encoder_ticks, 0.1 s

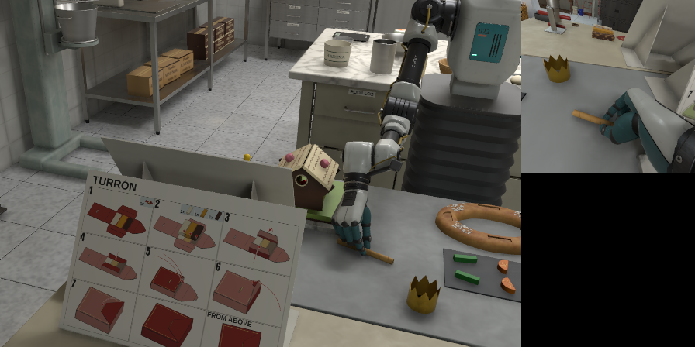R joints 38 5 58 14 -53 22, 671 -239 15, 14 38 -91, 94 -34 0, 1, tips 15 34 124, 16 56 126, 6 44 68, -10 40 60, -21 40 54. Torso joints 429. Base. Camera 1727 -213 730, -86 -23 -46, -29 96 5
2480,2107,2704,2206,1446,2301,1,15,34,124,16,56,126,6,44,68,-10,40,60,-21,40,54,429,0,0,2048

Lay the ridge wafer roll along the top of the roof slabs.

2479,2108,2721,2205,1429,2305,0,16,45,121,17,45,122,6,44,65,-10,40,58,-21,40,53,429,0,0,2048
